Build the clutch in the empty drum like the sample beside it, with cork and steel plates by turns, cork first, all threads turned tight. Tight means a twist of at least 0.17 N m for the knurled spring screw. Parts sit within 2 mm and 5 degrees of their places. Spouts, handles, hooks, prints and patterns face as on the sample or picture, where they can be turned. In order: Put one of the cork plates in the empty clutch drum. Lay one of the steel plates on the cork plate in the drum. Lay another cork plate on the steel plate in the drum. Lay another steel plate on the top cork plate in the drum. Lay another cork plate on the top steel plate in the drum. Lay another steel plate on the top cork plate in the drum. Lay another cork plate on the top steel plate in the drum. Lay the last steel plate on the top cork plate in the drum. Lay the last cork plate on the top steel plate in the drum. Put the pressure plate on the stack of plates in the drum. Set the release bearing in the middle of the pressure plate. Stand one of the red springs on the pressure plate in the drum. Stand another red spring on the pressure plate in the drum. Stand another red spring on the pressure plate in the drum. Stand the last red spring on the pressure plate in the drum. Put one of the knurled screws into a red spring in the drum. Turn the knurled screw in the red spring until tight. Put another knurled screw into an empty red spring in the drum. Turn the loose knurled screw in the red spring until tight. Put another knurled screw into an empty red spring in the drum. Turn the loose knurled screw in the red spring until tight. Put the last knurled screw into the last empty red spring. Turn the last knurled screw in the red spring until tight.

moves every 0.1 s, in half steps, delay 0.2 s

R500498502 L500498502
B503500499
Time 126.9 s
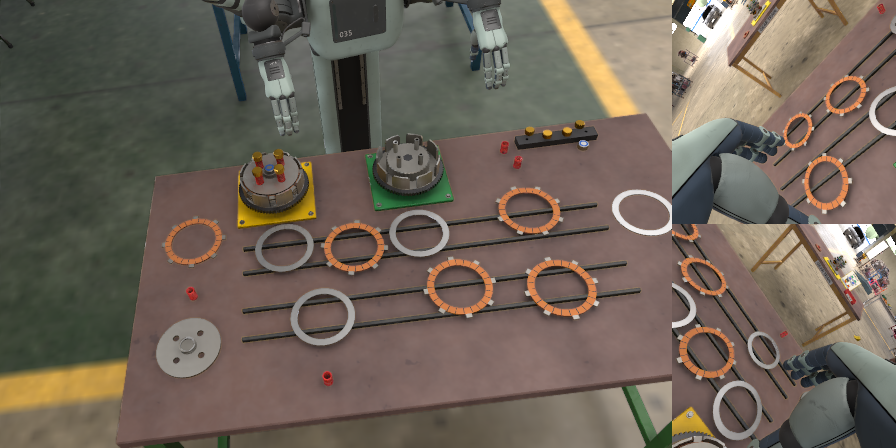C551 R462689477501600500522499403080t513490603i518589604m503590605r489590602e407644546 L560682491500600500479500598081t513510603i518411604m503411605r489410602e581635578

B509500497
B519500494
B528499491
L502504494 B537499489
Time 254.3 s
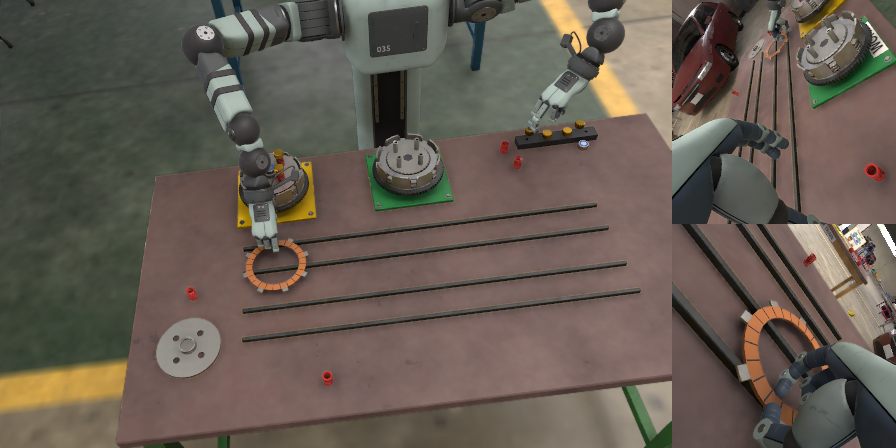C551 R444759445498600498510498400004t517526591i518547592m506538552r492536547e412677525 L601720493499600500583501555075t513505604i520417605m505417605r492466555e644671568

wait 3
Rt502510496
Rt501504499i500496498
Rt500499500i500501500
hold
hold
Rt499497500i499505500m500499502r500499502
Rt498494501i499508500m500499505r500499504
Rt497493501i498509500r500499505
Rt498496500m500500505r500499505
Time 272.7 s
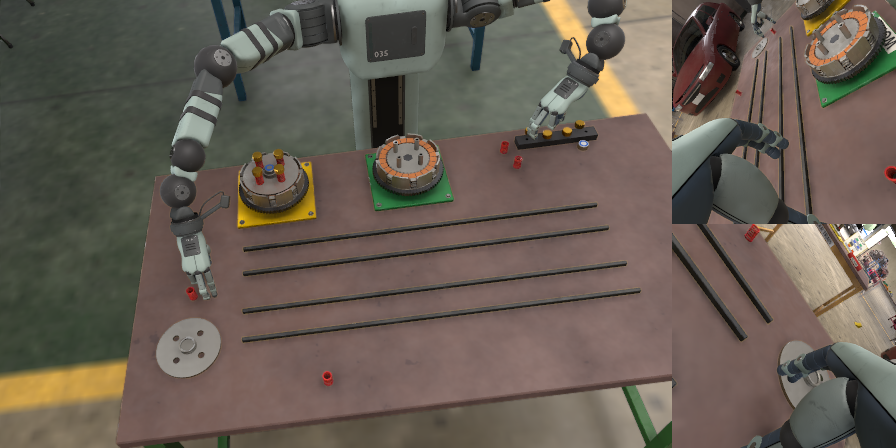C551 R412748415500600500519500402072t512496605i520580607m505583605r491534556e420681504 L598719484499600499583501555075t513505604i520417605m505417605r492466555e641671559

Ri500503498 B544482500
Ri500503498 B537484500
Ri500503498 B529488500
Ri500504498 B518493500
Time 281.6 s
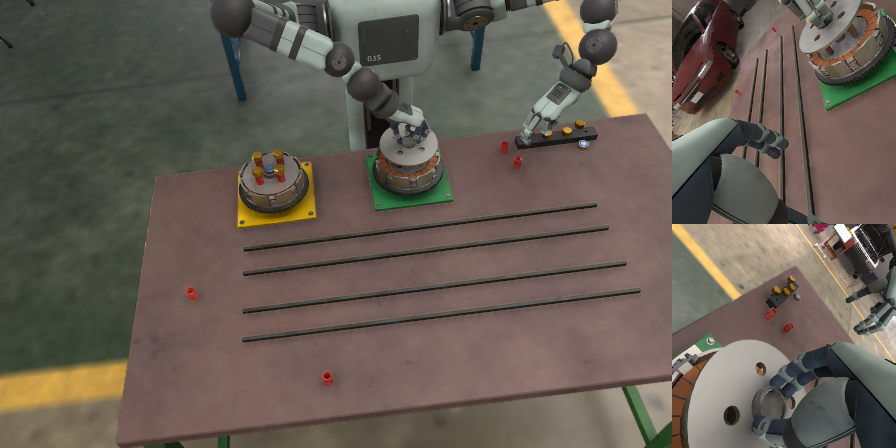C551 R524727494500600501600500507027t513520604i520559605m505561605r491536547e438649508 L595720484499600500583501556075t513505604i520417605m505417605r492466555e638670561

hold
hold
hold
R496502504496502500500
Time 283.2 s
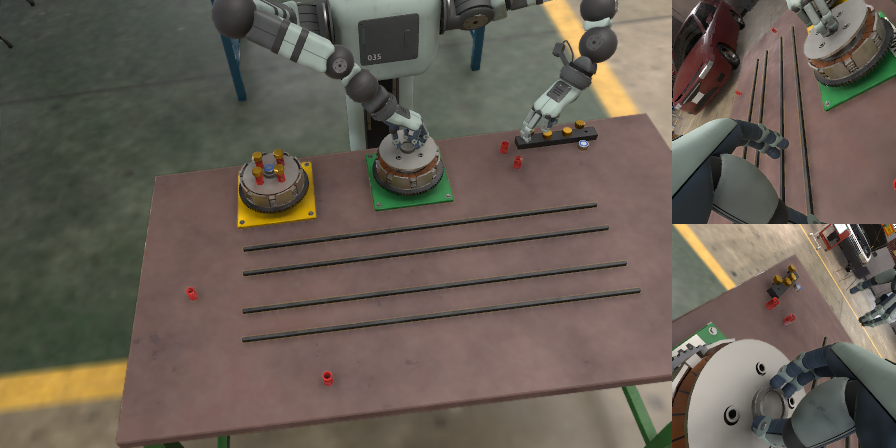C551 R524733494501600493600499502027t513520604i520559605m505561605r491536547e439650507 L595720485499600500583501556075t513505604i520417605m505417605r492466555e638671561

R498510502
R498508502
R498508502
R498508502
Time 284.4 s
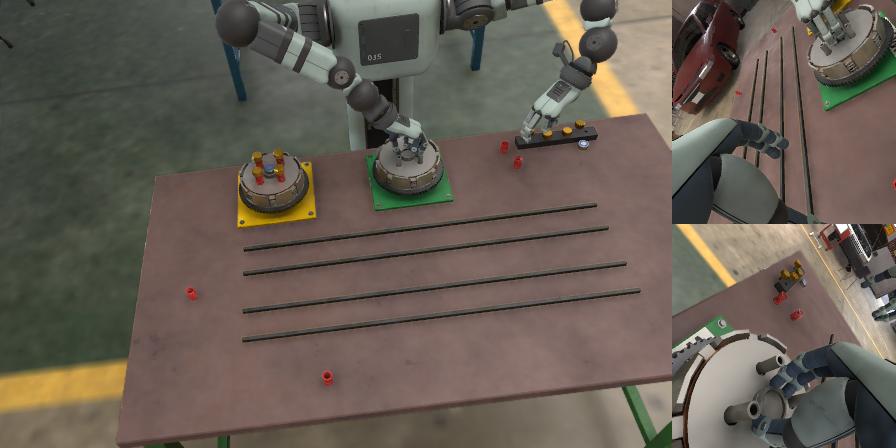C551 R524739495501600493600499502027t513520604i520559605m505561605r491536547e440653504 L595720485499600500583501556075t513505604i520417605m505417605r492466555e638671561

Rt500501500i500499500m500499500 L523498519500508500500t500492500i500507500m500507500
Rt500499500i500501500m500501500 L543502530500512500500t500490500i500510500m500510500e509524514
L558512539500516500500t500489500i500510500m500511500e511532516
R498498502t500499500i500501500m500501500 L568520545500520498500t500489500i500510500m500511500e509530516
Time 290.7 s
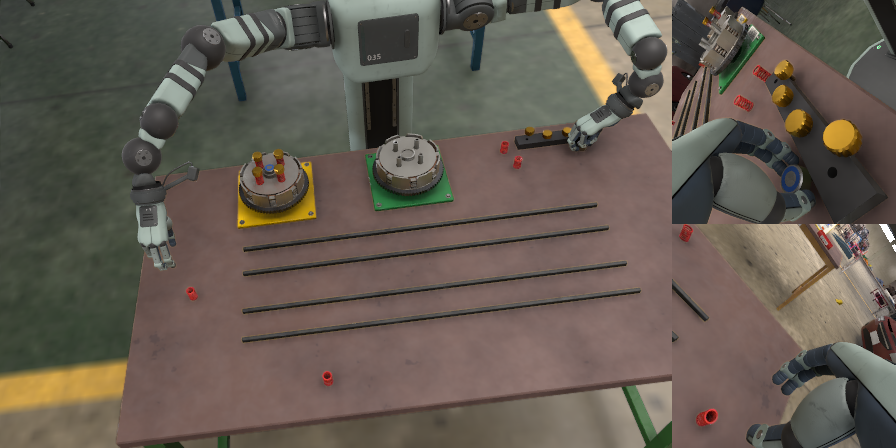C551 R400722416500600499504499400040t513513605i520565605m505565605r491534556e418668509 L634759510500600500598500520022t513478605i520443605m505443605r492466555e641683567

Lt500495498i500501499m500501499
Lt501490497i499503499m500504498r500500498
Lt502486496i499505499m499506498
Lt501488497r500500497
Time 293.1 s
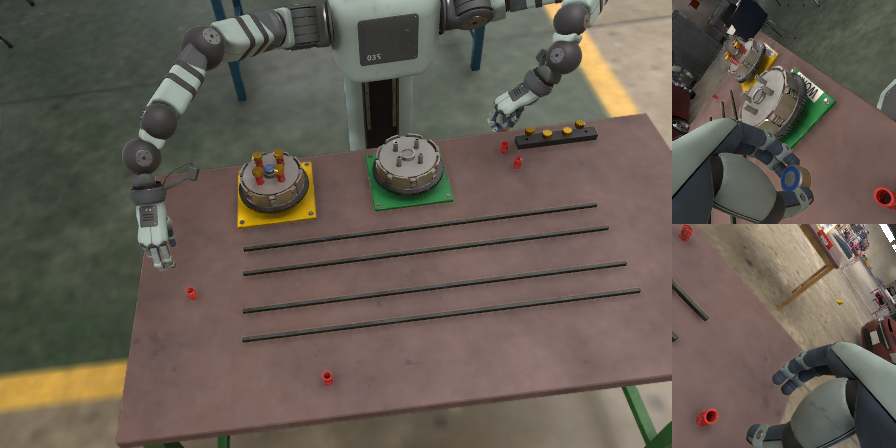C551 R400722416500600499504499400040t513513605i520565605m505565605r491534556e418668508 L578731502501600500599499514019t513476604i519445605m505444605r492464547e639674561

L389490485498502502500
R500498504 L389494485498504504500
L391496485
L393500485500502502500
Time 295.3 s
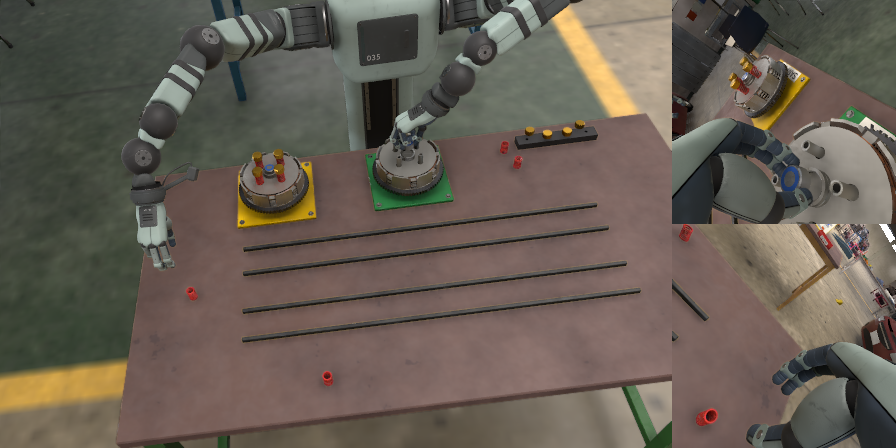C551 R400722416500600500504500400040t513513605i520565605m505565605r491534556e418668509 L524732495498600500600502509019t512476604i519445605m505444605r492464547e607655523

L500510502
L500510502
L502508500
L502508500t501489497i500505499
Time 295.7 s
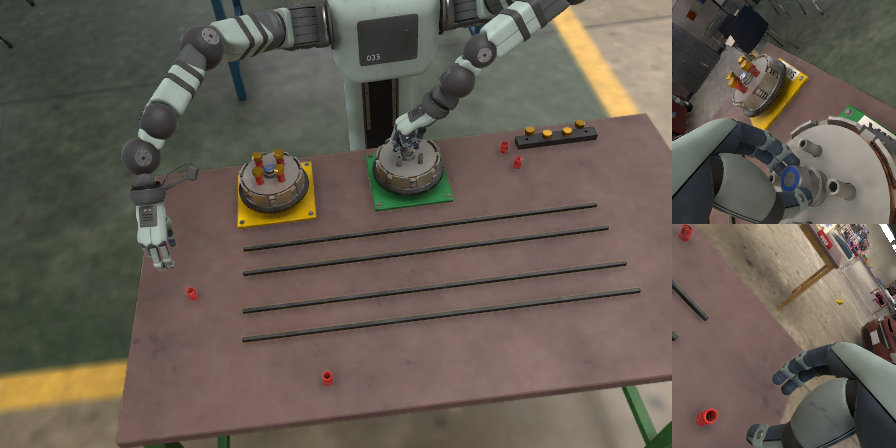C551 R400722416500600500504500400040t513513605i520565605m505565605r491534556e418668509 L524734495498600500600502509019t512476604i519445605m505444605r492464547e607655522

L502508502
L502508502
L502508504
L502506502e502512494
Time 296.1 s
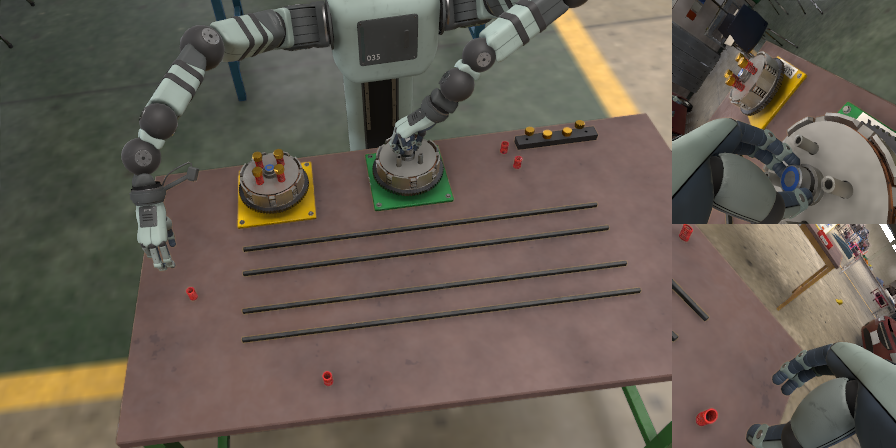C551 R400722416500600500504500400040t513513605i520565605m505565605r491534556e418668509 L524736494498600500600502509019t512476604i520445605m505444605r492464547e607656521

L502498502e498502498
hold
hold
hold
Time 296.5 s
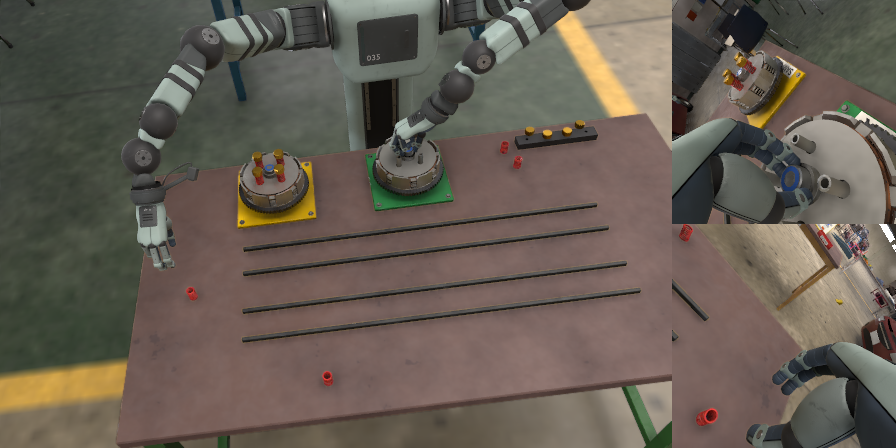C551 R400722416500600500504500400040t513513605i520565605m505565605r491534556e418668509 L524737494498600500600502509019t512476604i520445605m505444605r492464547e607657520

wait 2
Lt502489497
Lt501495499i499502499m500503499
Lt499500500i500499500m500499500
Lt499501500
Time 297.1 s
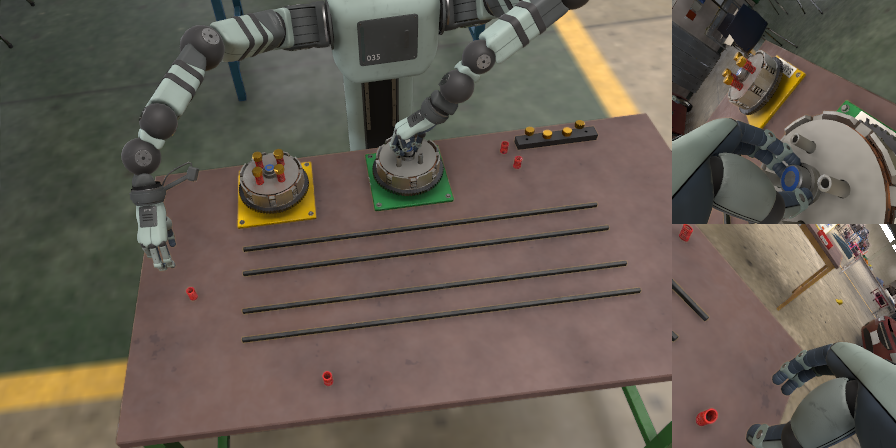C551 R400722416500600500504500400040t513513605i520565605m505565605r491534556e418668509 L524737494498600500600502509019t513476604i520445605m505444605r492464547e607657521

Lm500499500
Lt500501500i500499500m500499500
L502500502t500501500i500498500m500498500
Lt500506500i500495500m500495500r500500501
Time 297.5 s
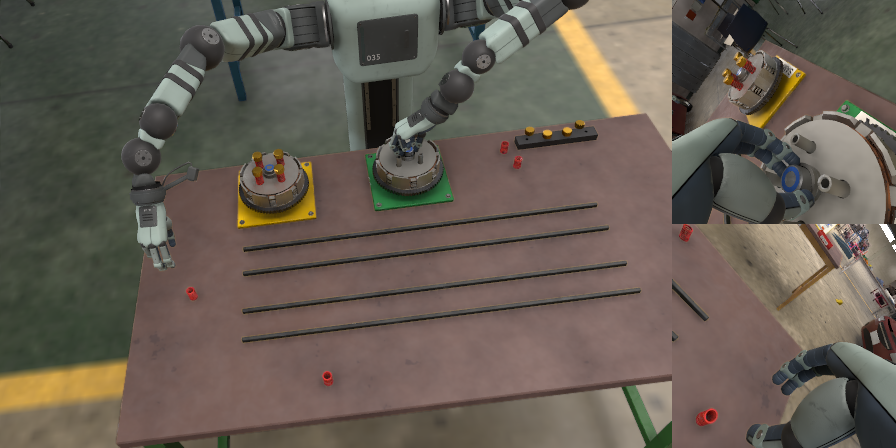C551 R400722416500600500504499400040t513513605i520565605m505565605r491534556e418668509 L524737494498600500600502509022t512478604i520444605m505443605r492464547e607657521

Lm500494500r500501504
Lm501494500r500502505
Li500498500m501498500r500502505
Lm500501500r500501504
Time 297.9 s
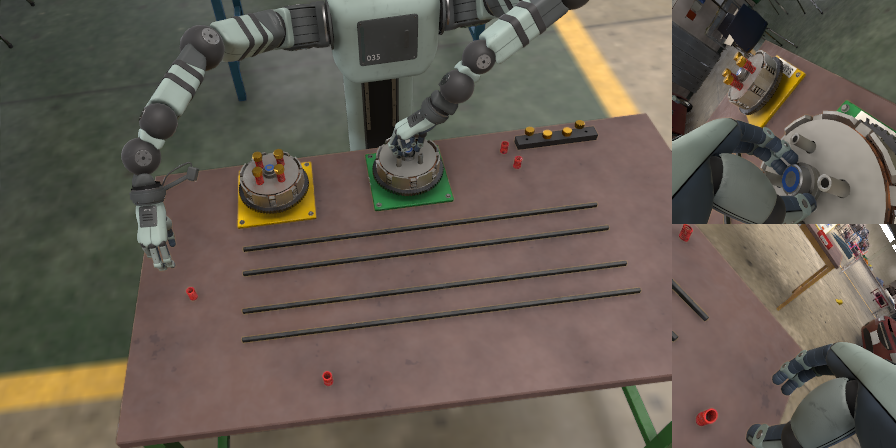C551 R400722416500600499504499400040t513513605i520565605m505565605r491534556e418668509 L524737494498600500600502509031t512482604i520439605m505438605r492465549e607657521

Lr500500503
hold
hold
hold
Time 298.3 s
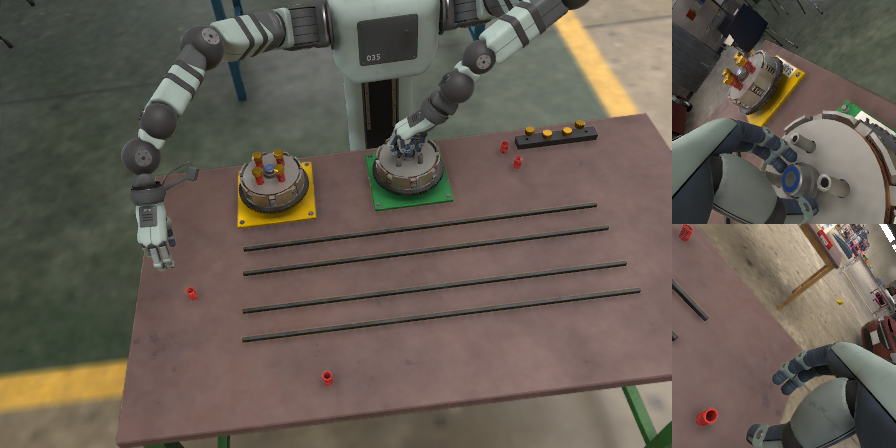C551 R400722416500600500504500400040t513513605i520565605m505565605r491534556e418668509 L524737494498600500600502509034t512484604i520438605m505437605r492466555e607657520

hold
L502498504
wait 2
L502496502
L502490502
L502486502500500498500
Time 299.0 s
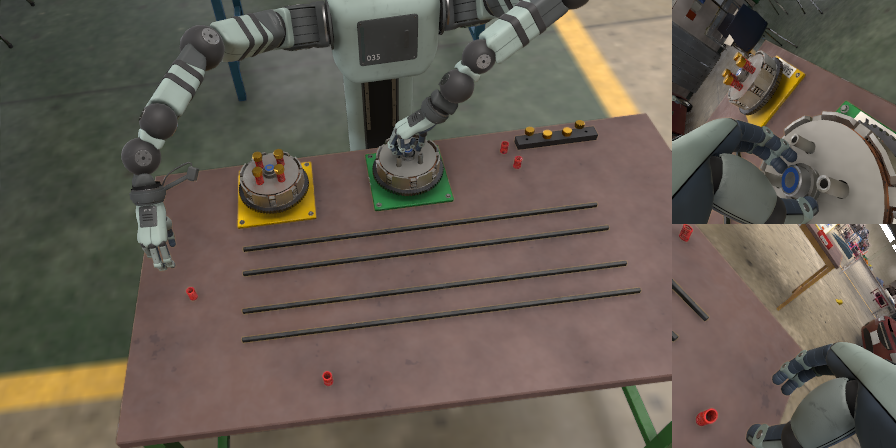C551 R400722416500600500504500400040t513513605i520565605m505565605r491534556e418668509 L524737495498600500600502509034t512484604i520438605m505438605r492466555e607657521

L502482502
L502482502500500498500
hold
hold
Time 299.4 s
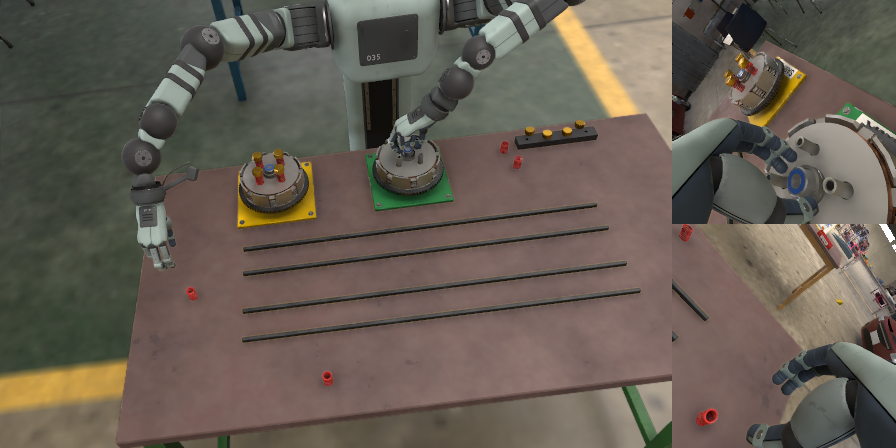C551 R400722416500600500504500400040t513513605i520565605m505565605r491534556e418668509 L524734495499600500600501509034t512484604i520438605m505438605r492466555e607655522

hold
Lt500497500i500503500m500503500
Lt500493500i500506500m500506500
Lt500490500i500509500m500509500
Lt500489500i500510500m500510500
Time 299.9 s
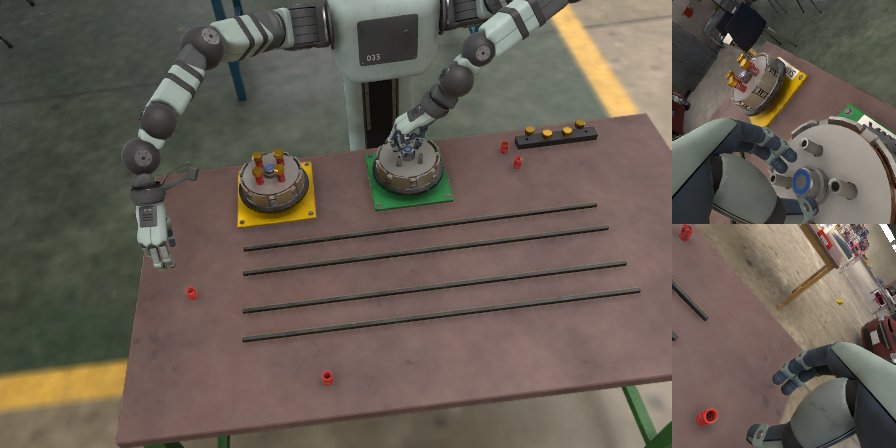C551 R400722416500600500504500400040t513513605i520565605m505565605r491534556e418668509 L524733494500600500600500509032t512483604i520438605m505438605r492466555e606654522

Lt501498500i499501500m500501500
Lt501488496i499506498m500505498r500500499
Lt500499500i500502500m500502500r500500501
Lt500499501i500503501m500504501r500500501
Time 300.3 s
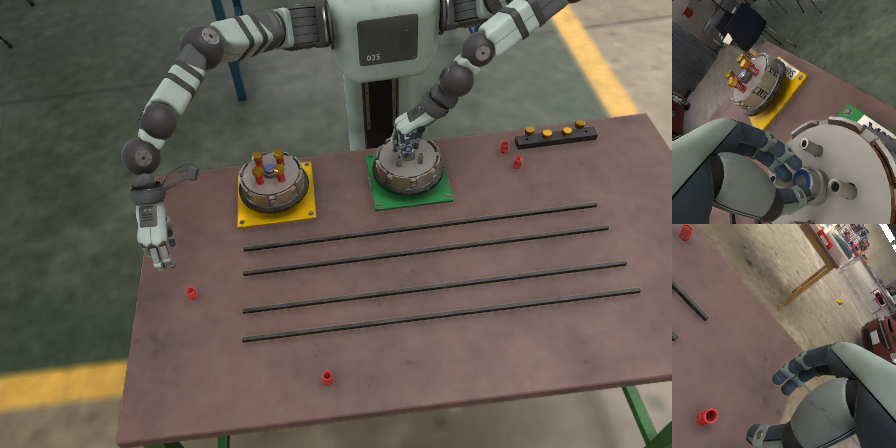C551 R400722416500600500504500400040t513513605i520565605m505565605r491534556e418668509 L524733494500600500600500509013t512473604i520448605m505448605r492466555e606654522

Lt500501502i500502501m500503501
Lt501493498i499504499m500504499r500500499
Lt502480492i498510496m500509495r500500497
Lt500501500i501500500m501500500r499500500
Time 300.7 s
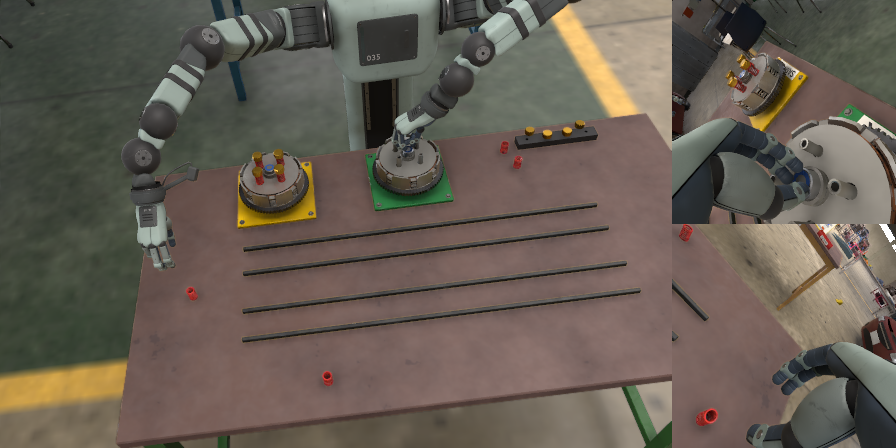C551 R400722416500600500504500400040t513513605i520565605m505565605r491534556e418668509 L524733494500600500600500509007t513470605i520450606m505451605r492466556e606654522

Li501498501r500500501
Lm500497502
hold
hold
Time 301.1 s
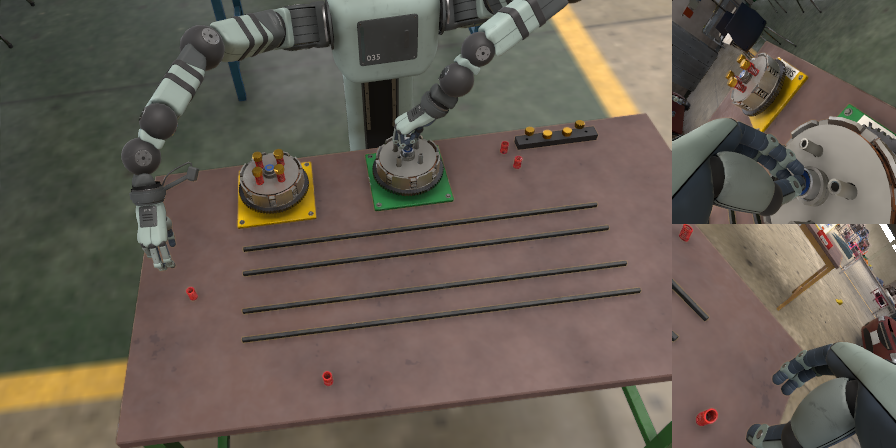C551 R400722416500600500504500400040t513513605i520565605m505565605r491534556e418668509 L524733494500600500600500509000t513466603i520453605m506454604r491466555e606654522

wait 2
L502502504
L504508504
L506512502
L506512502
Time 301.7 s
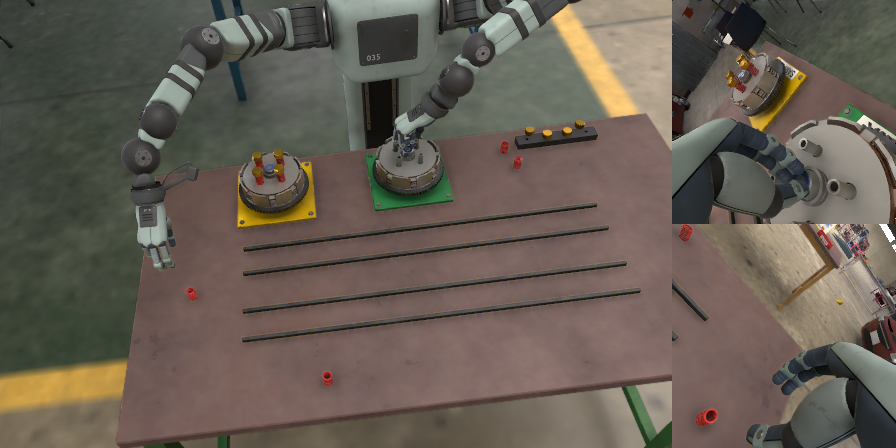C551 R400722416500600499504499400040t513513605i520565605m505565605r491534556e418668509 L524734495500600500600500509004t513469604i520453605m505452605r492466555e606655522

L508518502
L508522502m500499501
L510526502t499501501
L510530502i500499501
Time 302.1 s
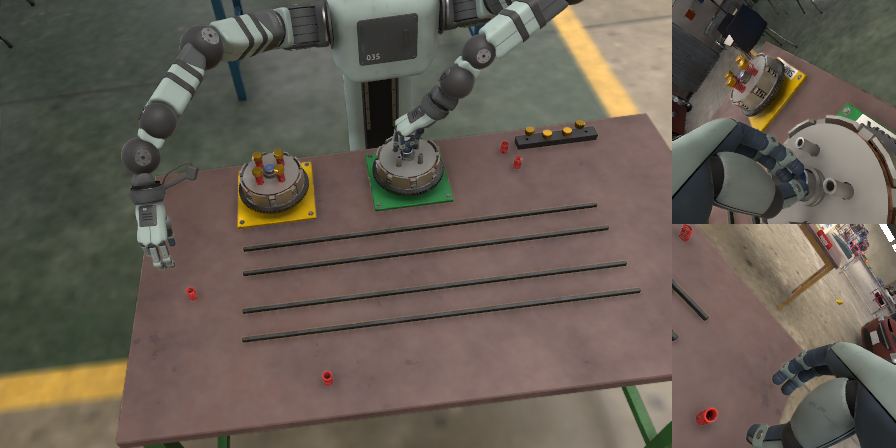C551 R399722417500600499504499400040t513513605i520565605m505565605r491534556e418668509 L524735495499600499600501509004t513469604i520453605m505453605r492466555e607655522

L510534502t500498500i500501500m500501500
Lt500494498i499503499m500502499r500500498
L510532500t501492497m500502499
Lt501495498m500500501r500500497
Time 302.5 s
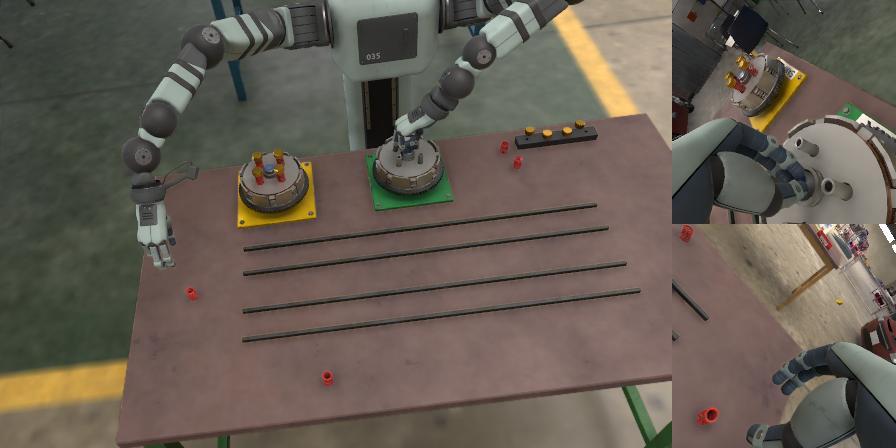C551 R400722417500600499504499400040t513513605i520565605m505565605r491534556e418668508 L524735495498600499600502509000t512469604i519458603m505455603r492466555e607656521

Lt501495499m500500501
Lt502492498i501498502m500501501r500500498
Li501498501r500500498
L500496500502500498500t502494498i501497502m500499501
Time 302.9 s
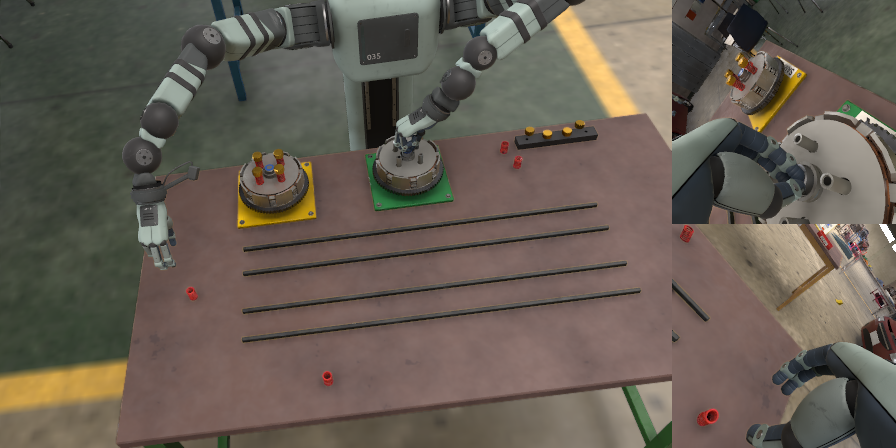C551 R400722417500600499504499400040t513513605i520565605m505565605r491534556e418668508 L524735494499600499600501509000t512466603i518460602m505457602r492466552e607656521

L500490504t501502500i501490503m500493502r500500501
L498480504t501512501i501488502m500487502r500500504
L500466508t500516502i501486501m500486501r500500505
L500466506500500500500r500500503
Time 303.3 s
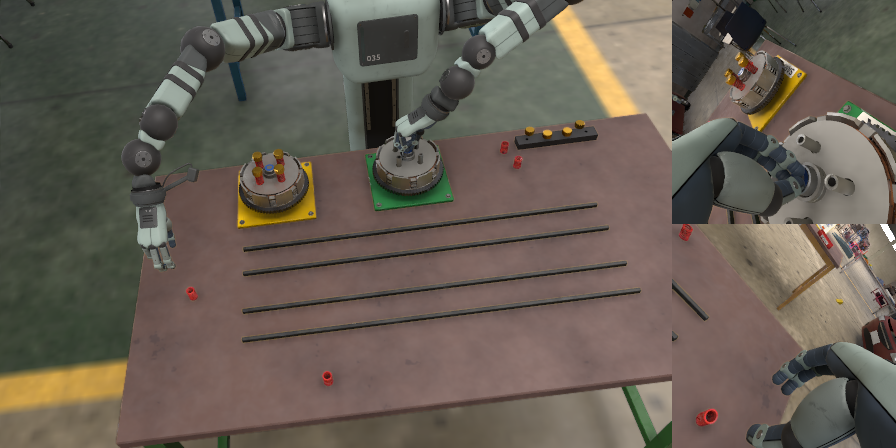C551 R400723416500600500504500400040t513513605i520565605m505565605r491534556e418668508 L524734494500600500600500509000t513466603i519453605m505453604r492466552e606655522

Li500495500
hold
L502500500
hold
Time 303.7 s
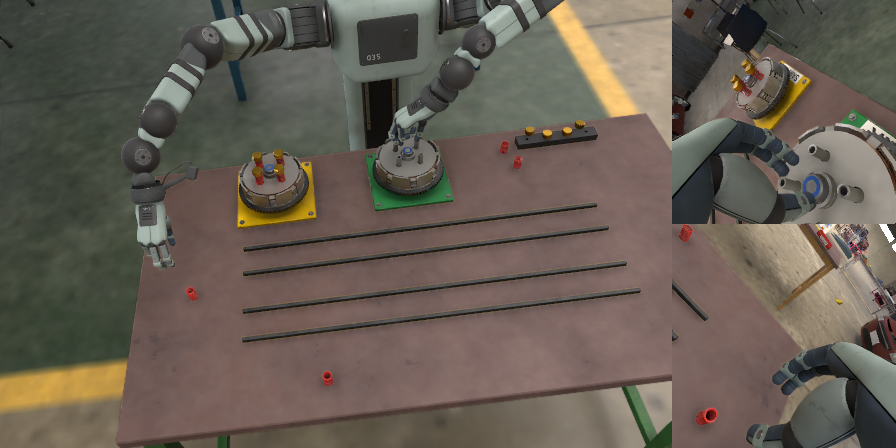C551 R400722417500600499503499400040t513513605i520565605m505565605r491534556e418668509 L524729495500600500600500509026t512480605i520442605m505441605r492466555e606652524

Lt500501500i500498501m500501500
Lt500507501i499491502m500507497
Lt500518501i497481501m499518482
Lt500525499i494475498m499519469
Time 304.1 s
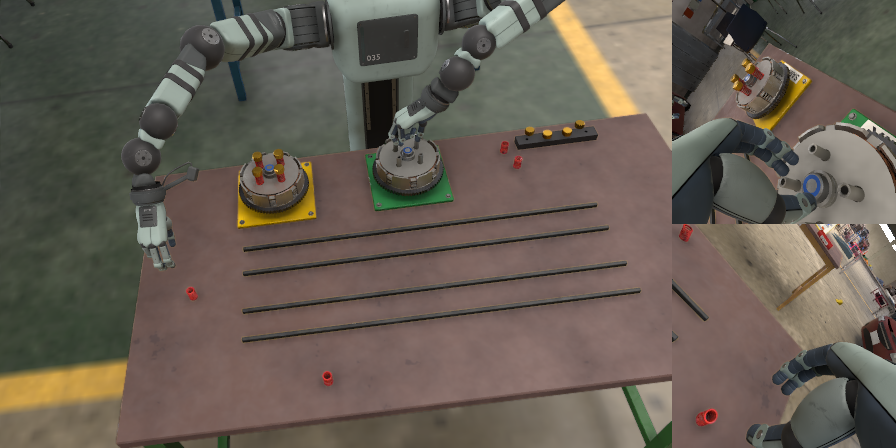C551 R400722416500600499504499400040t513513605i520565605m505565605r491534556e418668509 L524729495500600500600500509029t512482605i520438606m505443604r492466555e607652524

Lt500523498i494480497m501513466
Li496489497m501505480
Lm501500490
Lm500500495
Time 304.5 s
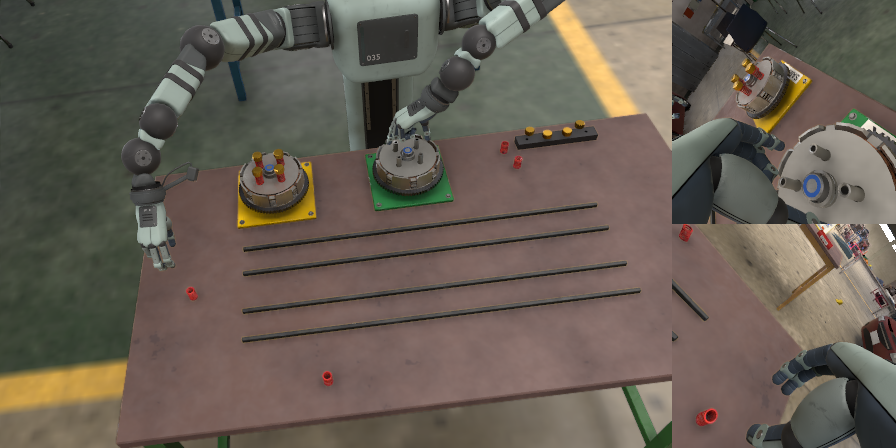C551 R400722416500600500504500400040t513513605i520565605m505565605r491534556e418668509 L524729495500600500600500509056t512507604i514413605m505463570r492466555e607652524

hold
hold
hold
hold
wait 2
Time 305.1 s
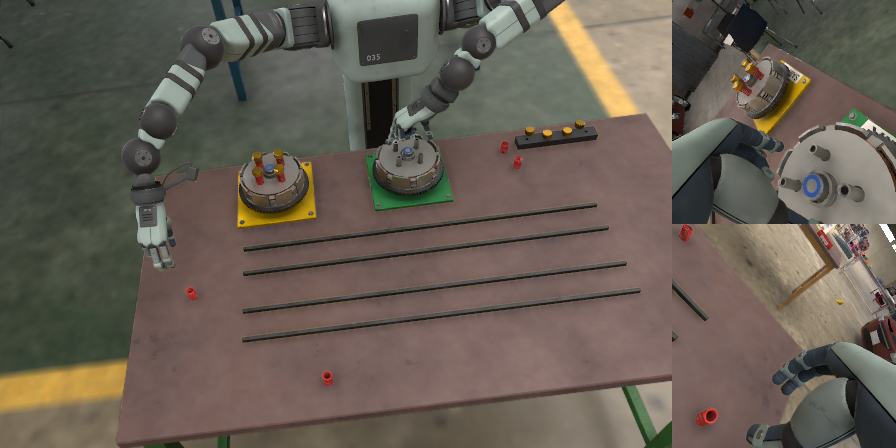C551 R400722416500600500504500400040t513513605i520565605m505565605r491534556e418668509 L524729495500600500600500509059t512510603i513415605m505463563r492466555e607652524

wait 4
L522492503500498500500t500493501i499502500
L548486506500496500500t500489501i499506500
L572488507500492500500t500487501i500508500
L590496508500490500500t500488500i500507499
L600500508500490500500t500489500
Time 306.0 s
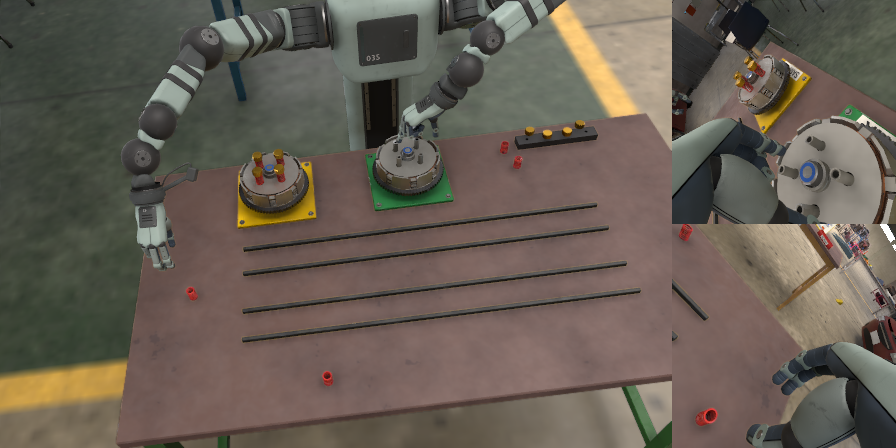C551 R399722416500600500504500400040t513513605i520565605m505565605r491534556e418668509 L530728495500600500599500511047t513502604i512421607m505463563r492466555e610652528

L608504509500490500500t500489500i500505499e569536567
L608510509500490500500t500489500i500507500e563544567
L608514509500488498500t500497500i500510500e553546566
L606518507500488498500t500498500i500505500
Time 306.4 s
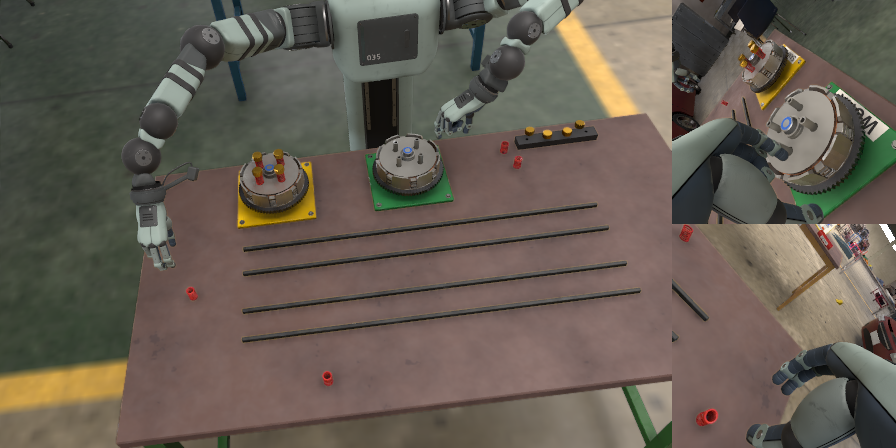C551 R400722416500600500504499400040t513513605i520565605m505565605r491534556e418667509 L555728496499600500598501520028t513487604i513430605m505463563r492466555e629660546

L604522506500490500500t500498500i500505500
L602530508500490500500t500497500i500504500
L598538508500490498500
L582544506500490498500t501488498i502514497m500500498r500500498
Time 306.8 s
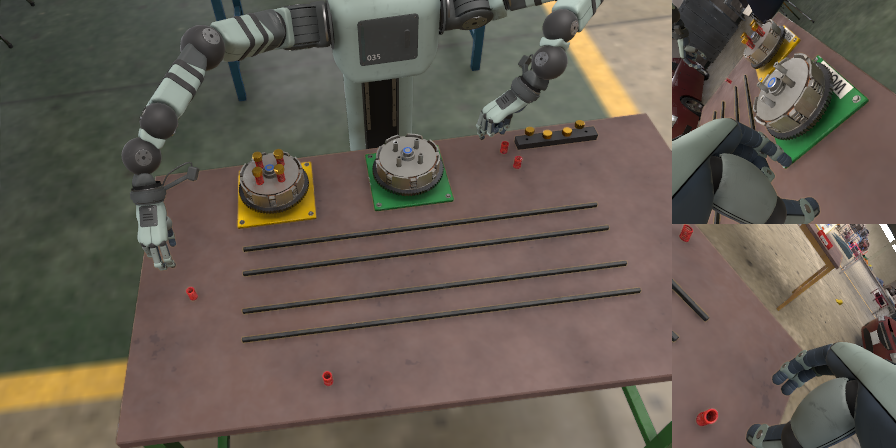C551 R400722416500600500504499400040t513513605i520565605m505565605r491534556e418668509 L576733497499600500596501528022t513484604i513437606m505463562r492466555e636669557

L564548505500492498500t501500500i500502500m501500500r499500500
L540548504t500502500i500497500m500500501r500500501
L520540503500498498500i499494501m500500501r500500501
L508522502
